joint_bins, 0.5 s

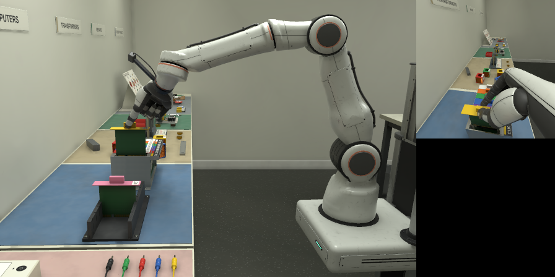R joints 8 13 95 -70 59 115, 723 -237 232, 58 -11 -81, -16 -99 3, 0, tips 21 53 177, 23 78 179, 9 64 89, -14 61 79, -31 60 72. Torso joints 373. Camera 566 961 492, -8 -96 -26, -100 8 2

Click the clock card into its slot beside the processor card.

124 137 150 96 114 176 0 128 128 128 128 128 128 128 128 128 128 128 128 128 128 128 128
